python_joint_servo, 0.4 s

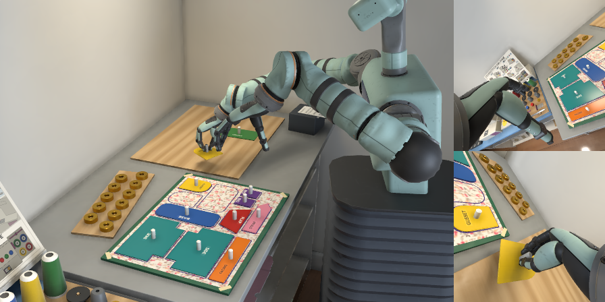R joints 61 56 -56 98 66 -74 73, 585 -203 80, 0 0 -100, 99 11 0, 5, tips 13 31 105, 20 49 106, 6 49 106. L joints 2 105 37 117 124 -95 65, 418 374 373, 0 0 -100, -100 0 0, 81, tips 13 10 103, 18 -89 104, 3 -90 105. Torso joints 222. Base. Camera 327 1431 885, 10 -89 -44, -99 -12 0
right.servo_j([1.064, 0.983, -0.983, 1.717, 1.145, -1.289, 1.276])
right.gripper.move(0.005)
right.move_thumb(0.013, 0.031, 0.105)
right.move_index(0.020, 0.049, 0.106)
right.move_middle(0.006, 0.049, 0.106)
left.servo_j([0.042, 1.825, 0.646, 2.035, 2.171, -1.660, 1.128])
left.gripper.move(0.081)
left.move_thumb(0.013, 0.010, 0.103)
left.move_index(0.018, -0.089, 0.104)
left.move_middle(0.003, -0.090, 0.105)
torso.move(0.222)
base.move(0.000, 0.000, 0.000)

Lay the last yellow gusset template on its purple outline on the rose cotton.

right.servo_j([1.205, 0.702, -1.047, 1.504, 1.174, -1.224, 1.036])
right.gripper.move(0.000)
right.move_thumb(0.013, 0.038, 0.103)
right.move_index(0.019, 0.046, 0.105)
right.move_middle(0.006, 0.046, 0.105)
left.servo_j([0.041, 1.822, 0.643, 2.036, 2.168, -1.656, 1.127])
torso.move(0.223)
